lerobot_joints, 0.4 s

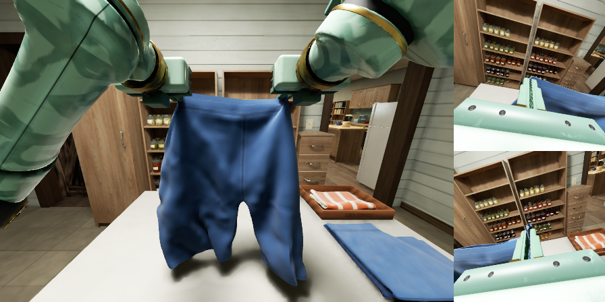R joints 160 34 -103 106 -142 84 55, 585 -136 523, 99 0 -17, 0 -100 -1, 6. L joints 117 22 -48 105 80 -128 -82, 585 116 519, 98 -3 -18, -3 -100 1, 3. Torso joints 218. Base. Head 0 14. Camera 214 0 481, 97 0 -25, 0 -100 0
{"right_j1.pos": 160.2, "right_j2.pos": 34.1, "right_j3.pos": -103.3, "right_j4.pos": 105.7, "right_j5.pos": -141.9, "right_j6.pos": 84.4, "right_j7.pos": 54.8, "right_grip.pos": 5, "left_j1.pos": 117.4, "left_j2.pos": 22.0, "left_j3.pos": -48.4, "left_j4.pos": 105.0, "left_j5.pos": 80.1, "left_j6.pos": -128.0, "left_j7.pos": -81.8, "left_grip.pos": 3, "t1.pos": 217.7, "forward.pos": 0.0, "left.pos": 0.0, "turn_left.pos": 0.0, "pan.pos": -0.1, "tilt.pos": 14.3}

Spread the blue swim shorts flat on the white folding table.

{"right_j1.pos": 160.0, "right_j2.pos": 34.0, "right_j3.pos": -103.7, "right_j4.pos": 105.2, "right_j5.pos": -141.9, "right_j6.pos": 84.6, "right_j7.pos": 54.5, "right_grip.pos": 4, "left_j1.pos": 117.2, "left_j2.pos": 22.0, "left_j3.pos": -48.6, "left_j4.pos": 104.5, "left_j5.pos": 79.5, "left_j6.pos": -127.8, "left_j7.pos": -82.1, "left_grip.pos": 0, "t1.pos": 217.8, "forward.pos": -79.4, "left.pos": 19.0, "turn_left.pos": -0.1, "pan.pos": -0.1, "tilt.pos": 14.3}
